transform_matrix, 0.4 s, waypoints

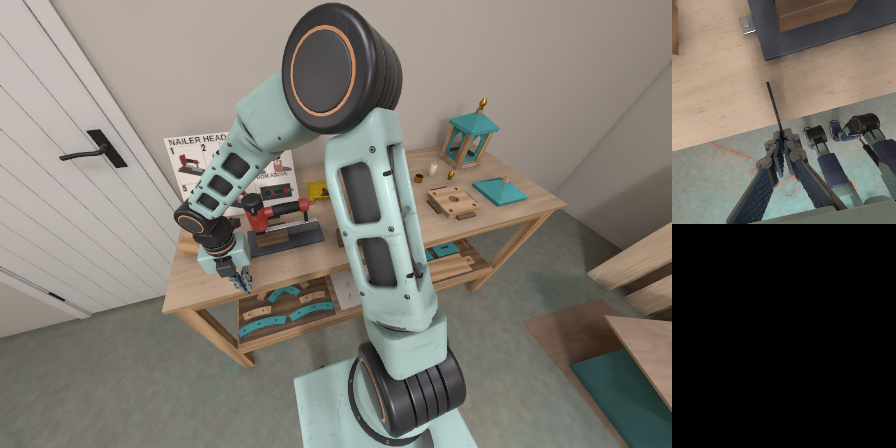R 365 262 49, 0 0 -100, 0 -100 0, 3. Base. Camera -3 111 619, 66 -20 -72, -30 -96 0
matrix: 1.000 -0.003 0.001 0.365 -0.003 -1.000 0.000 0.262 0.001 0.000 -1.000 0.049; gripper: 0.003
base: 0.000 0.000 0.000

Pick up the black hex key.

matrix: 1.000 -0.003 -0.001 0.367 -0.003 -1.000 -0.002 0.261 -0.001 0.002 -1.000 0.152; gripper: 0.000
